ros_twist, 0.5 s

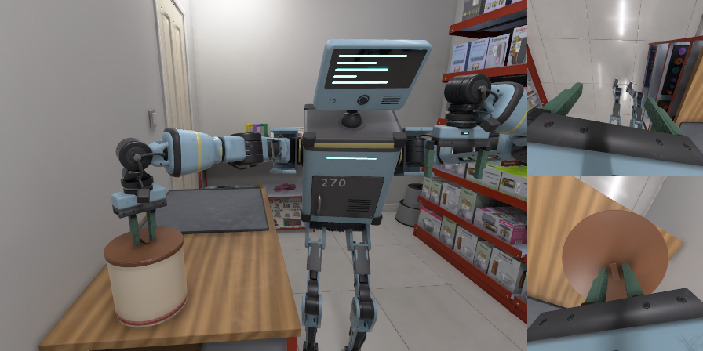R 602 -550 190, -1 -1 -100, 78 -62 0, 27. L 415 219 323, 0 0 -100, 0 -100 0, 110. Base. Camera 1197 -165 516, -96 -14 -26, -14 99 -1

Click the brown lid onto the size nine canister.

right_twist: {linear: {x: -0.106, y: 0.059, z: 0.124}, angular: {x: -0.01, y: 0.01, z: 0.00}}
right_gripper: {position: 0.077}
left_twist: {linear: {x: 0.000, y: 0.000, z: 0.000}, angular: {x: 0.00, y: 0.00, z: 0.00}}
left_gripper: {position: 0.110}
cmd_vel: {linear: {x: 0.000, y: 0.000}, angular: {z: 0.000}}
